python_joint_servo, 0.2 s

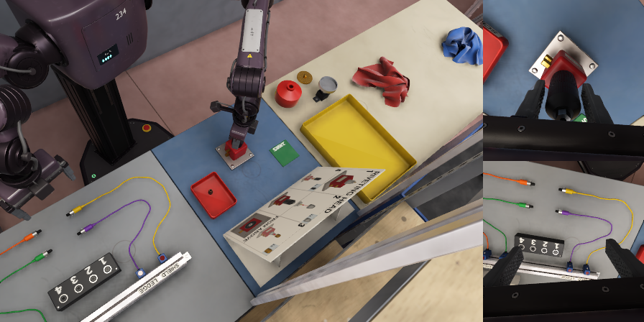R joints 17 138 -5 124 -73 46 122, 328 -394 300, 0 0 -100, 0 100 0, 110. L joints 100 25 -104 89 -80 10 173, 512 102 106, 0 0 -100, -34 94 0, 48. Torso joints 747. Base. Camera 745 -398 1061, -16 41 -90, 79 60 13
right.servo_j([0.297, 2.401, -0.082, 2.165, -1.280, 0.803, 2.123])
right.gripper.move(0.110)
left.servo_j([1.753, 0.443, -1.821, 1.549, -1.401, 0.170, 3.018])
left.gripper.move(0.048)
torso.move(0.747)
base.move(0.000, 0.000, 0.000)

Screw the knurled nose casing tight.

left.servo_j([1.753, 0.442, -1.822, 1.551, -1.402, 0.167, 3.020])
left.gripper.move(0.008)
